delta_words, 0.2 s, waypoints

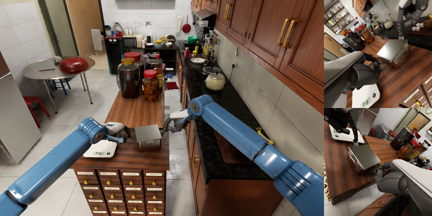R 92 676 746, 3 100 -3, -60 4 80, 0, tips 46 111 134, 41 156 172, 7 57 91, -14 54 83, -31 53 77. L -221 689 677, 2 99 11, -19 11 -97, 0, tips 46 -111 134, 40 -156 173, 8 -57 91, -14 -53 83, -32 -53 78. Camera 1928, 0 55 83, 100 0 0

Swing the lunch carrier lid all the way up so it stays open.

R away 1 tipaway 0t501500501i500500500m500500500r500499501l500500500 L right 20 down 10 near 40 tipaway 7 ccw 1 tipright 1t501499500i500500499m500500500r500500500l500500500
